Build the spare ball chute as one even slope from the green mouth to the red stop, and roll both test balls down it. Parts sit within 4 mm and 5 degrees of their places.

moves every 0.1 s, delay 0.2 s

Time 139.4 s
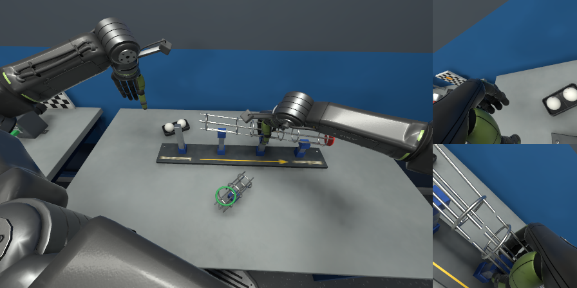C548 R541608353505600500495500600026t515523624i520565626m504564625r488557621l472565609e597549277 L439579368498600495551497414051t515486624i522421626m504420626r487421621l473418609e391548307

R501497499t500475500i500528499m500522501r500530501l498526499
Rt500481500i500522500m500521501l500520498
R500497498i500511500m500514500r500516500l502509498
Ri500502500r500508499l502504498
Rl500505498
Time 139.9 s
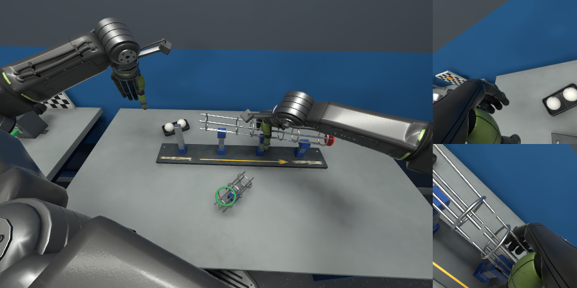C548 R541608353505600500495500600076t515500625i521594626m504589626r488588623l471592608e597549277 L439579368498600495551497414051t515486624i522421626m504420626r487421621l473418609e391548307

hold
hold
R500489499t500501500
R500479498
R499468498501500500500
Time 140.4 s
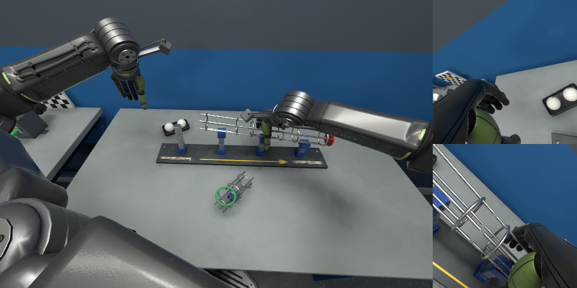C548 R541607353505600500495501600080t515499624i521594626m504594625r488594622l473593608e597548277 L439579368498600495551497414051t515486624i522421626m504420626r487421621l473418609e391548307

R499461498
R498458497
R496462494500498500500
R488472480499492501500
R480482464499485502500
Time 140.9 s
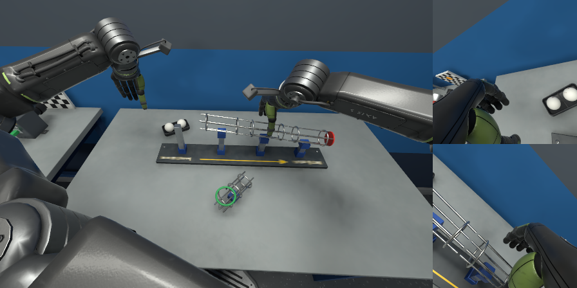C548 R540589352505600501495500600079t515500624i521594626m504594625r488594622l473594608e597540276 L439579368498600495551497414051t515486624i522421626m504420626r487421621l473418609e390548307

R476493454499481502500
R474500451499481502500
R473508451498480502500
R473514453498480502500
R475521455498480502500
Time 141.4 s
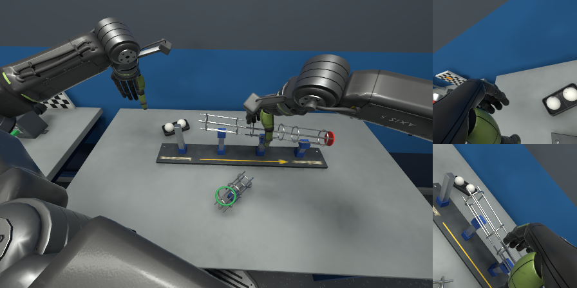C548 R528583332502600500466500594079t515500624i521594626m504594625r488595622l473594608e602536271 L439579368498600495551497414051t515486624i522421626m504420626r487421621l473418609e390548307

R477527458498480503500
R481534464498481503500
R486538473499483502500
R492533484499488502500
R496525492499494501500
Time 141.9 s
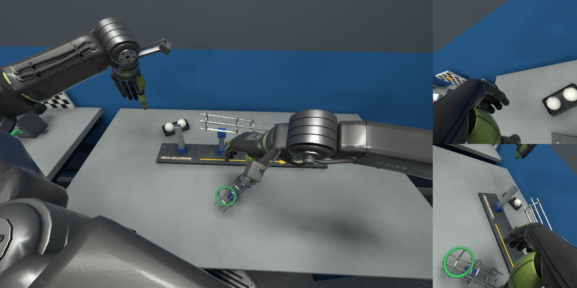C548 R515598311498600497435501576079t515500624i521594626m504594625r488595622l473594608e606545270 L439579368498600495551497414051t515486624i522421626m504420626r487421621l473418609e391548307

R500513497500498500500
hold
R501499499
R500499499
R500500499t500505500i500496500m500495500r500495500l500494502
R500507499500499501500
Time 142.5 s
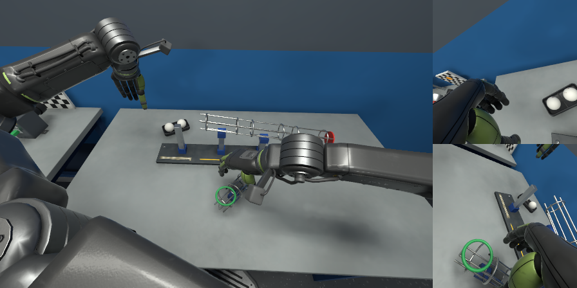C548 R514607308498600497428501570079t515500624i521594626m504594625r488595622l473594608e606553270 L439579368498600495551497414051t515486624i522421626m504420626r487421621l473418609e391548307

R500516499i500496500m500495500r500495500l500494501
R500526498t500504500i500496500m500495500r500495500
R499532498t500504500i500496500m500495500r500495500
R499534498t500504500i500496500m500495500r500495500e497520500
R500532498t500504500i500496500m500495500r500495500l499503498
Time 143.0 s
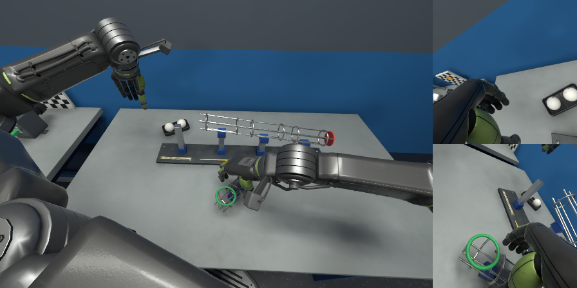C548 R513616308497600496428500569067t515506624i521588626m504587625r488588622l474583611e606558270 L439579368498600495551497414051t515486624i522421626m504420626r487421621l473418609e391548307

R500524498t500504500i500496500m500495500r500495500l499503498
R499515498t500504500i500495500m500495500r500495500l499506498
R500507498t500504500i500495500m500495500r500495500l499508498
Rt500504500i500495500m500495500r500495500
Rt500504500i500495500m500495500r500495500
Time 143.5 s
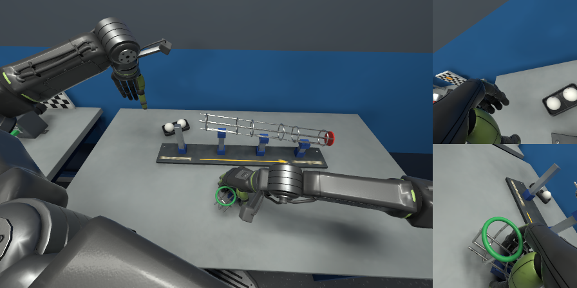C548 R513629308497600496428500569054t515511624i521582626m504579626r488580622l474584611e604567270 L439579368498600495551497414051t515486624i522421626m504420626r487421621l473418609e391548307

Rt500504500i500495500m500495500r500495500
Rt500504500i500495500m500495500r500495500
Rt500504500i500494500m500495500r500495500
Rt500504500i500495500m500495500r500495500
Rt500504500i500494500m500494500r500495500
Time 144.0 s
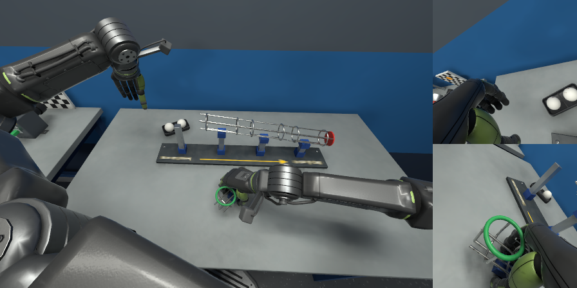C548 R513629307497600497428500569041t515517624i521574626m504572626r488572622l473591609e604567269 L439579368498600495551497414051t515486624i522421626m504420626r487421621l473418609e391548307

Rt500504500i500494500m500494500r500495500
Rt500504500i500494500m500494500r500495500
Rt500499500i501494500m500499500r500495500
Ri501494500r500495500
Ri500494500m500501499r500495500
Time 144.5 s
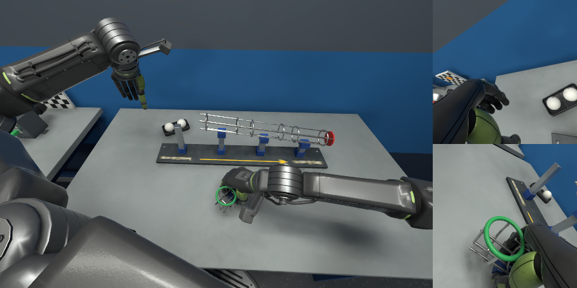C548 R513629308497600497428500569028t515522625i521565626m504564626r488565622l473591609e604567269 L439579368498600495551497414051t515486624i522421626m504420626r487421621l473418609e391548307

Rt500502499i500498499m500498499r500495500
Rt500510498i499497498m500496499
Rt501516497i500494498m500495499
Rt501519496i499491497m500495498l500499500
Rt501517496
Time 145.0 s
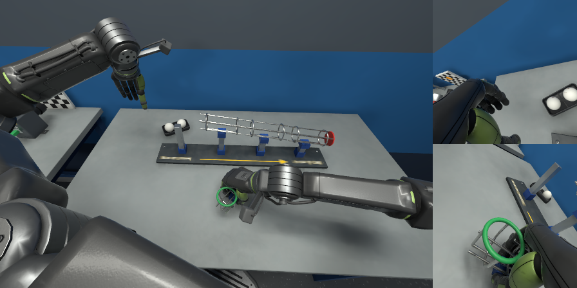C548 R513629307497600497428500569026t515522624i521562625m504563625r488558622l473590609e604567269 L439579368498600495551497414051t515486624i522421626m504420626r487421621l473418609e391548307

R500497499i499490497m500494498r500498500
R500489499l500498500
R500479499
R501476499
R500477498
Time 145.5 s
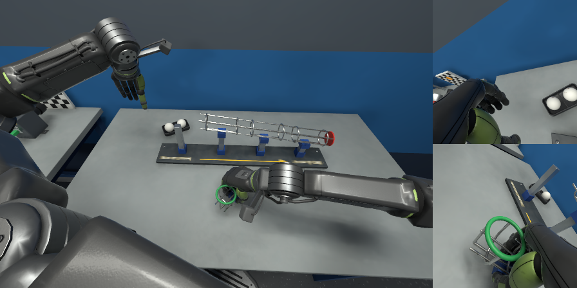C548 R513627308497600497428500569024t515524624i521562626m504563625r488557622l473588609e604566270 L439579368498600495551497414051t515486624i522421626m504420626r487421621l473418609e391548307

R500486498l500499500
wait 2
Rl500499500
hold
B499503500
B495512500
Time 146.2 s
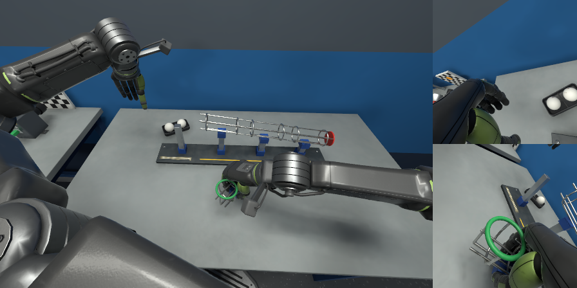C548 R513619308497600497428500569024t515524624i521562626m504563625r488557622l473586609e605561270 L439579368498600495551497414051t515486624i522421626m504420626r487421621l473418609e391548307

Rt500516497l500499500 B490524500
R496498499 B486536500
B482545500
B480549500
Rm501493497l500499500 B481549500
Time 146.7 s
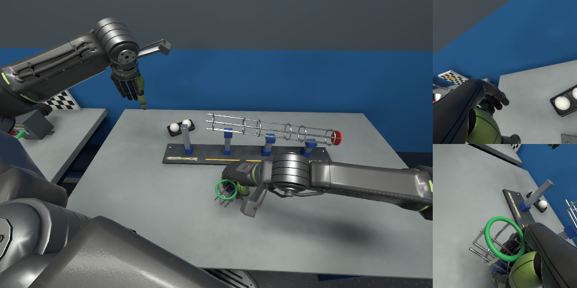C548 R511619307496600497428500569024t515524624i521562626m504563625r488557622l473584609e602561271 L438579368497600495551497414051t515486624i522421626m504420626r487421621l473418609e388548307

B483544500
B485537500
B489526500
B495514500
hold
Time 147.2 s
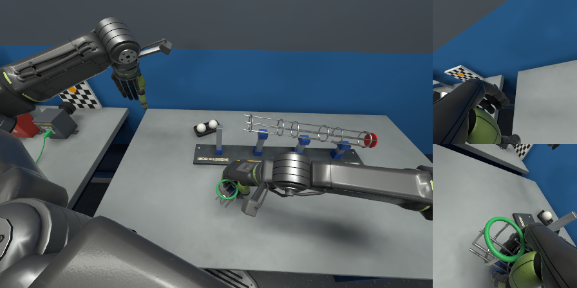C548 R514619308497600497428500569024t515524624i521562626m504563625r488557622l472583609e607561270 L440580368498600495551496414051t515486624i522421626m504420626r487421621l473418609e392548307

hold
hold
hold
hold
hold
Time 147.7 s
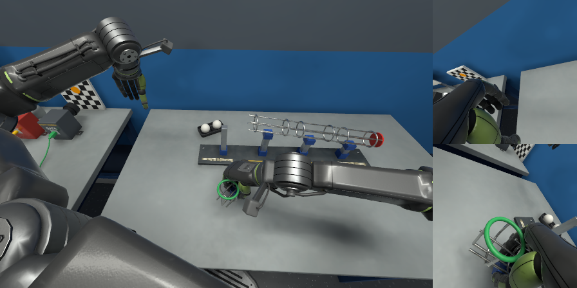C548 R513619308497600497428500569024t515524624i521562626m504563625r488557622l472583609e605561270 L440579368498600495551497414051t515486624i522421626m504420626r487421621l473418609e390548307

hold
hold
hold
R501497499500501500500
R499488501500504500500
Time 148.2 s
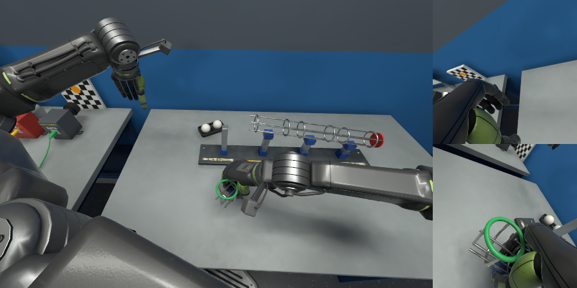C548 R513619308497600497428500569024t515524624i521562626m504563625r488557622l472583609e605561270 L439579368498600495551497414051t515486624i522421626m504420626r487421621l473418609e391548307

R498477504501508500500
R498464511501514500500
R498455519501519501500
R497453526501521501500
R495454531501521500500
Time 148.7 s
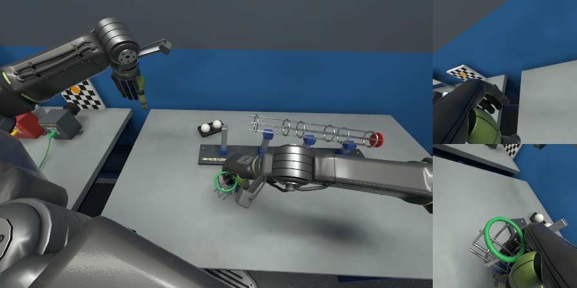C548 R512610311496600498437500578024t515524624i521562626m504563625r488557622l472583609e604557272 L439579368498600495551497414051t515486624i522421626m504420626r487421621l473418609e391548307

R494457537501522500500
R493461541502522500500
R492467544502522501500
R492475547502521501500
R493493546501521500500
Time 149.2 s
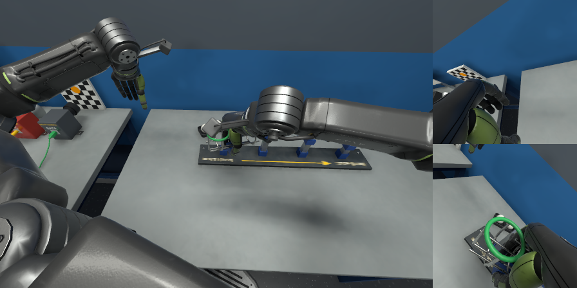C548 R509587329495600501473498596024t515524624i521562626m504563625r488557622l472583609e592543280 L439579368498600495551497414051t515486624i522421626m504420626r487421621l473418609e391548307

R494510541501519500500
R497519525502513500500
R500521509502507500500
R501513501
hold
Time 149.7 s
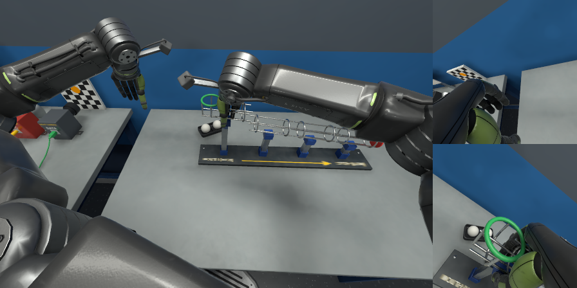C548 R506586351496600504507497600024t515524624i521562626m504563625r488557622l472583609e575540287 L439579368498600495551497414051t515486624i522421626m504420626r487421621l473418609e391548307

hold
hold
hold
hold
R501500499
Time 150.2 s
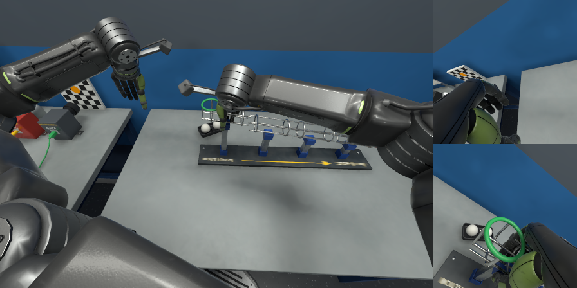C548 R506590352496600505509495599024t515524624i521562626m504563625r488557622l472583609e574542288 L439579368498600495551497414051t515486624i522421626m504420626r487421621l473418609e391548307

R501500501
R501501503500501500500
R500501504
R500502504501500499500
R501502502
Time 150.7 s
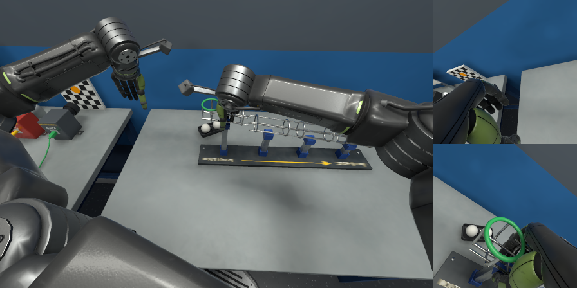C548 R506590353496600505510496599024t515524624i521562626m504563625r488557622l472583609e574543288 L439579368498600495551497414051t515486624i522421626m504420626r487421621l473418609e391548307

R501503499i500491497m500493497r500498499l500499500
R500504498
R500505498
R500505499i500491497r500497499l500499500
R500504499
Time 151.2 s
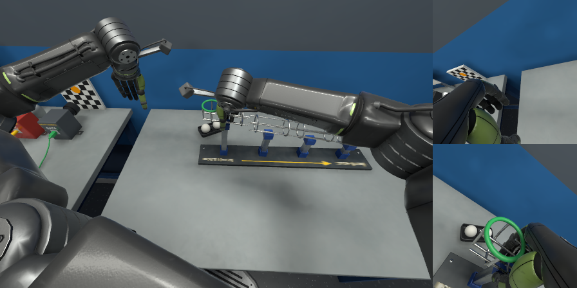C548 R506593355497600506510495599024t515524624i521562626m504563625r488556622l472582609e573544288 L439579368498600495551497414051t515486624i522421626m504420626r487421621l473418609e391548307

R501504498
R501504498
R501504499t500516496r500499499l500499500
R500504499
R500503498
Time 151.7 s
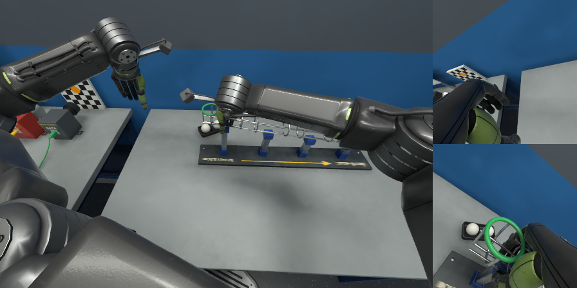C548 R506596354497600506510495599024t515524624i521562625m504563625r488555621l472582609e573545288 L439579368498600495551497414051t515486624i522421626m504420626r487421621l473418609e391548307

hold
hold
R501501499
hold
Rt500509498i500495499m500496499l500499500
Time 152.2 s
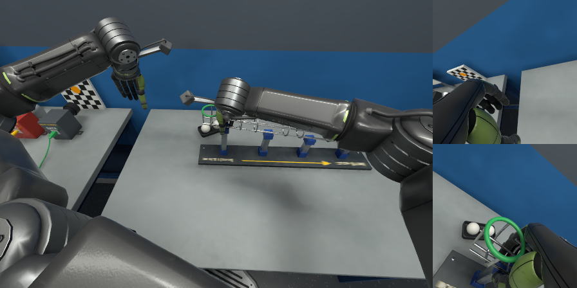C548 R506597355497600506510494599024t515524624i521562625m504563625r487555621l472581609e573546288 L439579368498600495551497414051t515486624i522421626m504420626r487421621l473418609e391548307

Rt500501500i500499500m500499500r500500501l500499500
R501500498t500498500i500502500m500502500r500502500l500502500
Rt500496500i500504500m500504500r500504500l500505500
R501499498t500492500i500514500m500512500r499515500l500508500
R500498498t500480499i500525499m500519500r500528501l500515497
R500497498t500486500i500521500m500519500l501510497
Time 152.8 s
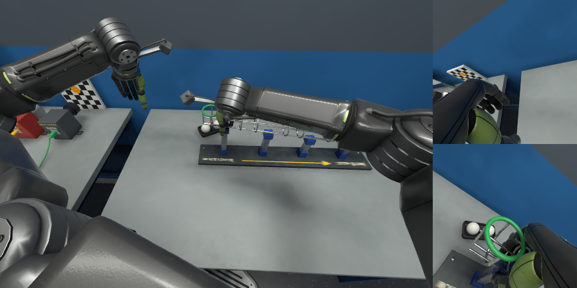C548 R506597355497600506510495599028t515521624i521564626m504565625r487557621l472582609e573546288 L439579368498600495551497414051t515486624i522421626m504420626r487421621l473418609e391548307

R500497498t500492500m500513500r501515500l501503499
R501497499r500508499l500498501
R501497499t500501500i499500500l500496502
R501497499r500503500l500496502
R501497498
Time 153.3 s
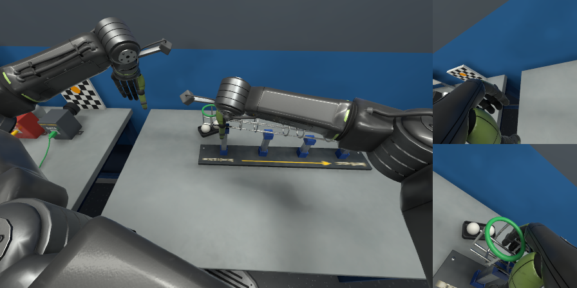C548 R506597355497600506510495599067t515505624i522588626m504587625r488585622l473594607e573546288 L439579368498600495551497414051t515486624i522421626m504420626r487421621l473418609e391548307

R501497498
hold
R501498499
hold
hold
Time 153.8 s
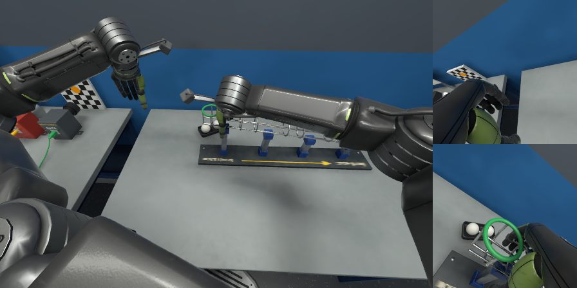C548 R506596355497600506510495599066t515506624i521587626m504587625r488588622l473590609e573545288 L439579368498600495551497414051t515486624i522421626m504420626r487421621l473418609e391548307

hold
R500490498 L509500501500508500500t500507500i499492500m500492500r500492500l500494500
R500480497 L519501505500516500500
R501468496 L527502507500522499500r500493500
R503461495 L531501509501525499500t500503500
R506458495500501500500 L532501510501526499500l500499500
R512460495500503500500 L532501510500527499500
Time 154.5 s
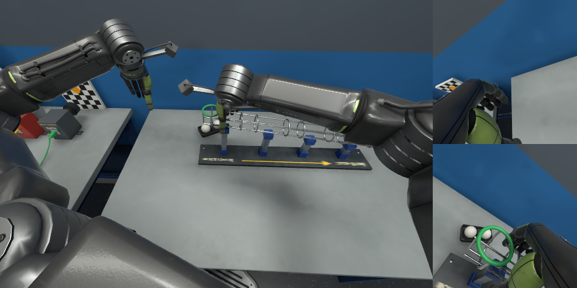C548 R506588354497600506510495599066t515506624i521587626m504587625r488588622l473590609e573541288 L446580370497600495532496405064t515492624i521413626m504413626r487413622l473412609e392548308

R530469494500507500500 L532502510500527498500l500498500
R547480492500510500500 L533503510501527498500
R556488491500511500500 L533504509501527499500
R558492491500511500500 L533504509501527499500e511500510
R558495492500511500500 L531506509501526498500
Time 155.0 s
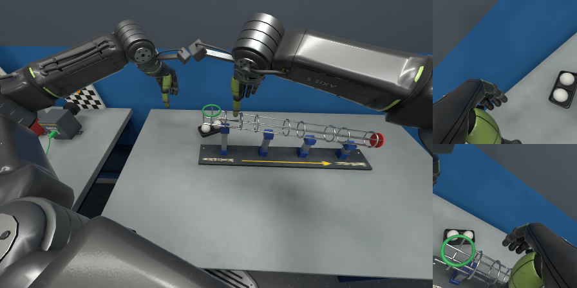C548 R518571352497600506519494598066t515506624i521587626m504587625r488588622l473590609e581531283 L464582376497600497482496402066t515494624i521413626m504412626r487412622l472410609e397549313

R557497492500511500500 L530507510501526498500
R557499492499511500500 L529509510500527499500
R557500492499511500500 L529510509500527499500
R557502492500511500500 L529513508501527498500
R557504492500511500500 L528515508501527498500
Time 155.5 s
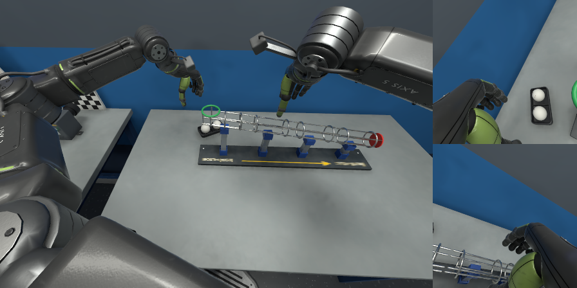C548 R549569348498600507539495592066t515506624i521587626m504587625r488588622l473590609e600531272 L480586382497600498437497423066t515494624i521413626m504412626r487412622l473410609e405551320

R555507493500511500500 L526518508501526499500
R551509493500511500500 L524521507501526499500
R539511494500509500500 L521524506501527499500
R526510496500506499500 L518526504501527499500e532511512
R513506498 L514527503501526499500e534512511
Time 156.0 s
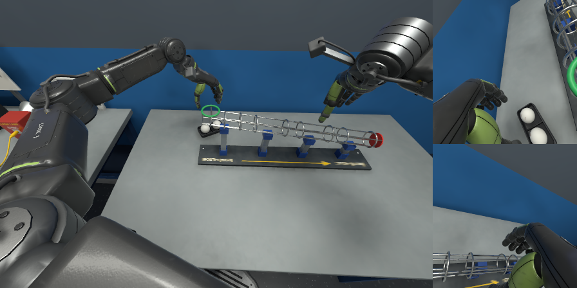C548 R578573344499600507557495582066t515506624i521587626m504587625r488588622l473590609e612535260 L494595387499600499407499463066t515494624i521413626m504412626r487412622l473410609e418556328

L510526502501524500500e534514508
R500499498500500500500 L506524500501517500500e526512505
L502520499501509500500
L500511499500504500500
L500503498500501500500
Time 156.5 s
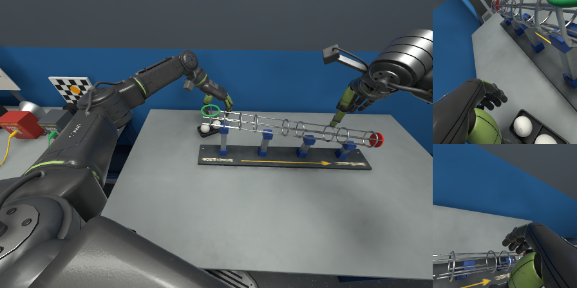C548 R585576343500600506561495579066t515506624i521587626m504587625r488588622l473590609e615536257 L502609389501600500400501506066t515494624i521413626m504412626r487412622l473410609e434563333

hold
hold
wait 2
R499499499
hold
hold
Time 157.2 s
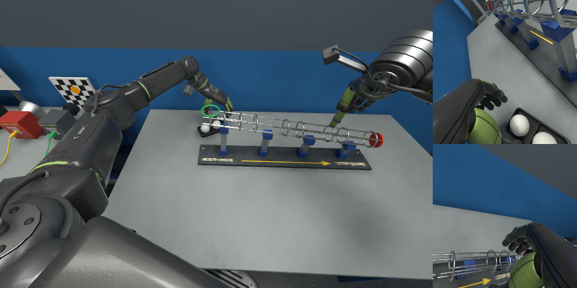C548 R585576343500600506561495579066t515506624i521587626m504587625r488588622l473590609e615536257 L502613389501600500400501509066t515494624i521413626m504412626r487412622l473410609e435564333

hold
L499505498t500495500i500503500m500505500r500505500l500504500
L499513498
L499518498t500495500m500505500r500505500l500504500
L500518498t500495500i500503500m500505500r500505500l500505500
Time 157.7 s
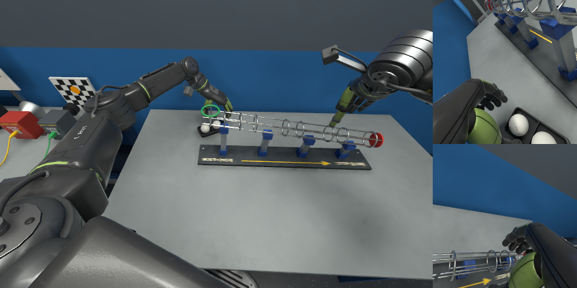C548 R585576343500600506561495579066t515506624i521587626m504587625r488588622l473590609e615536257 L501614389501600500400501509062t515492624i521414626m504414626r487415622l473413609e435565333

L500513499i500504500m500505500r500505500l500505500
L500508498t500496500m500506500r500505500l500505500
L500503498t500496500i501504500m500506500r500505500l500505500
Lt500496500i501505500m500506500r500505500l500505500
Lt500496500i500505500m500506500r500505500l500505500
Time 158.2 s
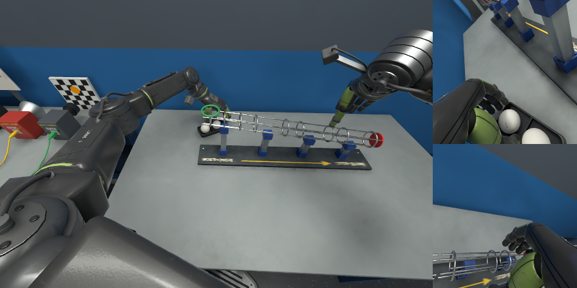C548 R585576343500600506561495579066t515506624i521587626m504587625r488588622l473590609e615536257 L501622389501600500400501509050t515486624i520419626m504423626r487422622l473420609e436569332

Lt500496500i500506500m500506500r500505500l500505500
Lt500496500i500506500m500506500r500505500l500505500
Lt500496500i500507500m500506500r500505500l500505500
Lt499501500i500507500m500501500r500505500l500505500
Li500507500m500500499r500505500l500505500
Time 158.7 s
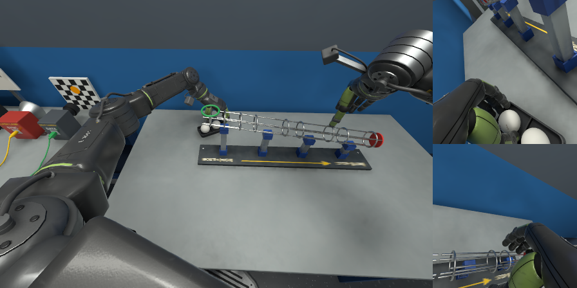C548 R585576343500600506561495579066t515506624i521587626m504587625r488588622l473590609e615536257 L501622389501600500400501509036t516481625i521428626m504431626r487430622l473428609e436569332

Li500507500r500505500l500505500
Lt500495499i500502499m500503499r500505500l500506500
Lt501489499i500502499m500504500
Lt502487498i500502498m500504499
L501497499t501489499i499505499r500501500
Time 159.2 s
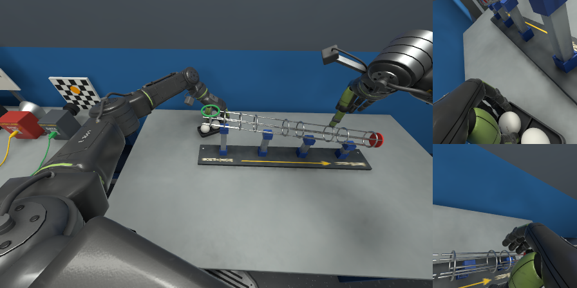C548 R585576343500600506561495579066t515506624i521587626m504587625r488588622l473590609e615536257 L501622389501600500400501509034t515482624i521434626m504433625r487437622l473436609e436569332

L501486499i499506499m500505499r500501500
L501473498t500492499m500505499
L500459496500494500500r500501500e488481501
L499451494500488500500e480476499
L498444489500484500500
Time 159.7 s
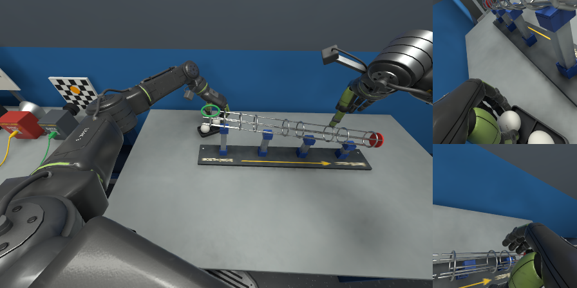C548 R585576343500600506561495579066t515506624i521587626m504587625r488588622l473590609e615536257 L502615389501600500400501508030t515479625i521434626m504434626r488439622l473437609e435567332

L498442483500482500500t500490498
L498442476500481500500t500489498i500506499
L498446470500481500500t500488497i500507498m500504498
L498451463499482500500
L497457456499482500500t500487498i500509498m500506498r500502500l499502500e478478488
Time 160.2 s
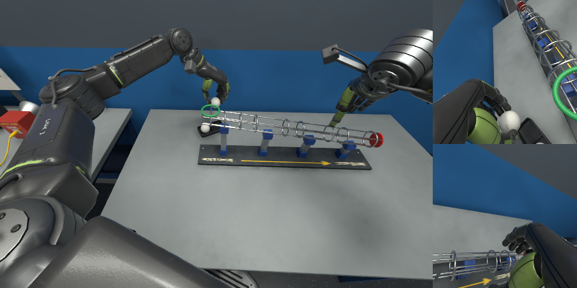C548 R585575343500600506561495579066t515506624i521587626m504587625r488588622l473590609e615536257 L500586380500600501403500476029t515478624i521434626m504434626r488440622l473437609e421554330

L496466450499481500500i500508498
L495478448499483500500
L497496461499488500500
L499509478499493500500
L500509491
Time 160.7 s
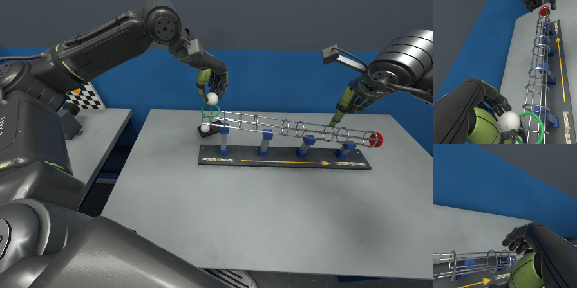C548 R585576343500600506561495579066t515506624i521587626m504587625r488588622l473590609e615536258 L497569357500600501416500446028t515478625i521435626m503435625r488442622l472439609e408544323

L500503497t501489498i500506499
Lt501491498i500505499m501505499
hold
hold
hold
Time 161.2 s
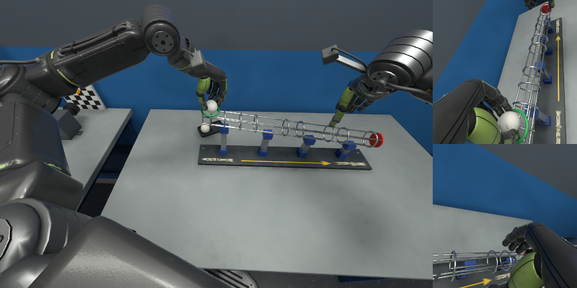C548 R585576343500600506561495579066t515506624i521587626m504587625r488588622l473590609e615536257 L497572353500600500418500443028t515478625i521435626m504435626r488442622l472439609e406545321

L500500498t500495499i500503499m500502499
L499500498t500499500i499500500m499500500
Lt500502500i500498500m500498500r500498500l500498500
L500498498t500504500i500495500m500496500r500495500l500495500
Lt500509499i500487499m501488499r500483500l499486500
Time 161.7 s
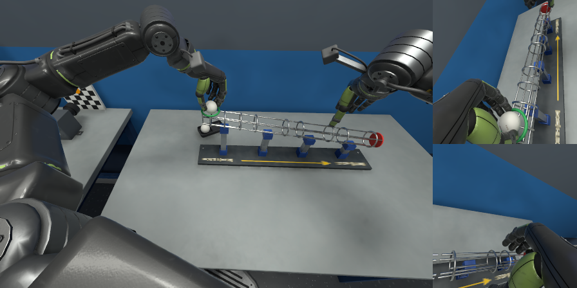C548 R585576343500600506561495579066t515506624i521587626m504587625r488588622l473590609e615536257 L497572353500600500418500443030t515479625i521435626m504434626r488442622l472439609e406545321

L501497498t500518499i500478499m500479499r500477501l500473500
Lt500512500i500482500l498478500
L500497499t500506500i500490500m500490500r500486500l501486499
Lr500492499l501496499
hold
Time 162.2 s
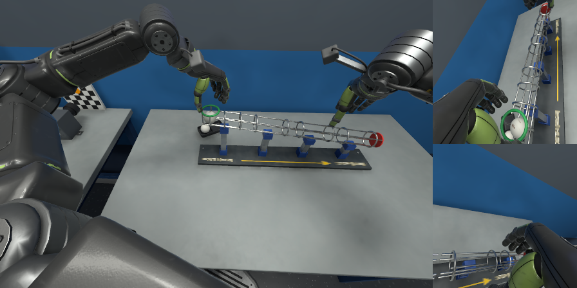C548 R585576343500600506561495579066t515506624i521587626m504587625r488588622l473590609e615536258 L497572353500600500418500443067t515495624i521413626m504413625r487418623l471413610e406545321

hold
hold
L501490499
L501484503
L496490520501501500500
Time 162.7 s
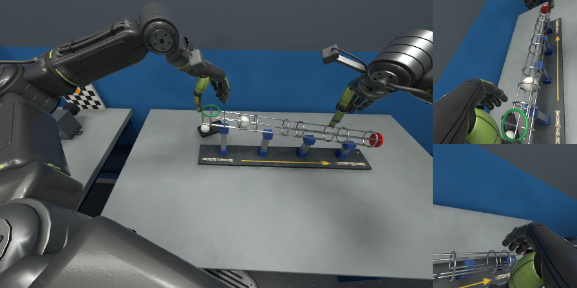C548 R585576343500600506561495579066t515506624i521587626m504587625r488588622l473590609e615536258 L497571353499600500418500443066t515494624i521412625m504413625r487412622l472410609e406545321

L490503536501503500500
L487519542500504500500
L488530540500505500500
L489538533500505500500e504511503
L491542527501504500500
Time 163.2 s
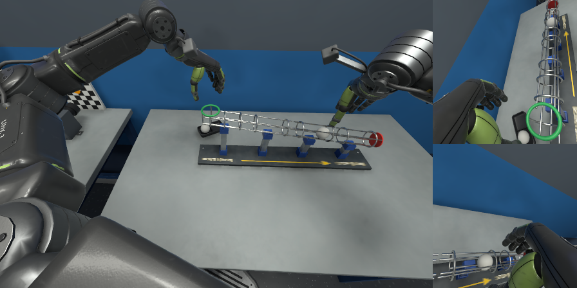C548 R585576344500600506561495579066t515506624i521587626m504587625r488588622l473590609e615536258 L493573368500600500415500447066t515494624i521412625m504413625r487412622l472410609e408546323

L493545521501504500500
L495548516501504500500
L497549512501504500500
L498547508501504500500
L499538503
